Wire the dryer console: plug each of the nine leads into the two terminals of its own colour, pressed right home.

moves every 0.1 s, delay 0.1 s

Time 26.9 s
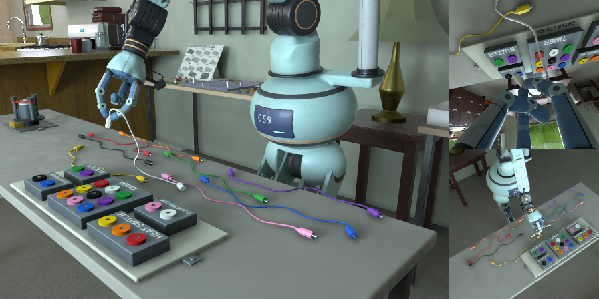C517 R436548475468586460507460409015t500529602i509503644m491503644e498422522

R516503469486506490500
R513508469486506490500
R509516470487506489500
R505522471487506489500
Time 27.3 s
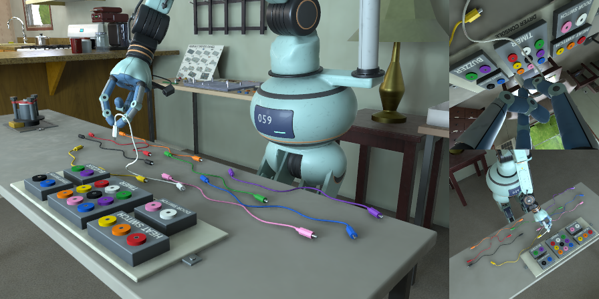C517 R442552461476581446491443419015t500528603i509503644m491503644e495426517

R499530474488505491500
R494535478490504493500
R493533483494502495500
R494526488
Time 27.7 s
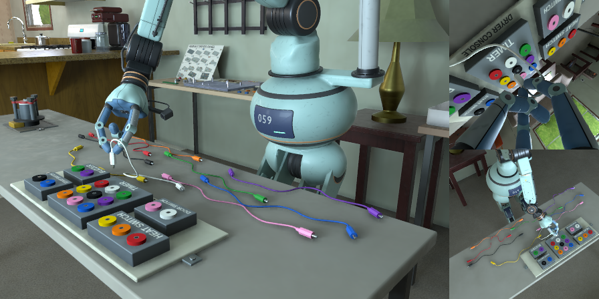C517 R440565451482575436479434428015t500529602i509503644m491503644e486441511

R497514494499500500500
hold
hold
hold
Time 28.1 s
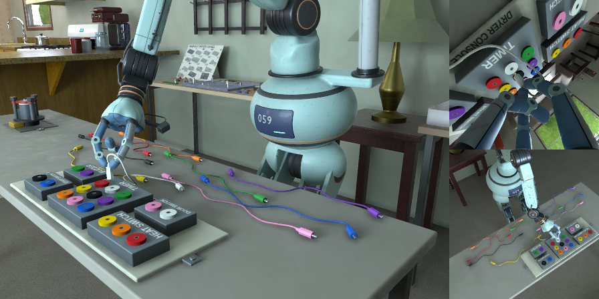C517 R440569449482574436479433429015t500529602i509503644m491503644e484444509

hold
hold
R501504500
R502507500501499500500
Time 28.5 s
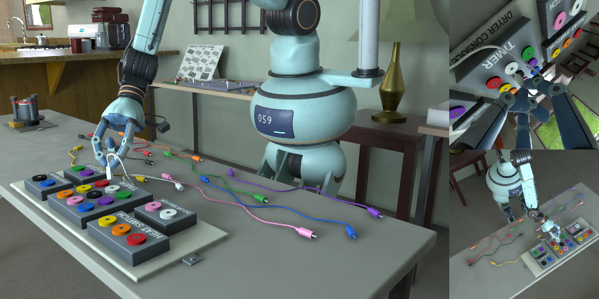C517 R440569450482574436479433429015t500528602i509503644m491503644e484445509

R501507499
R500506499
R500506500
R500505501
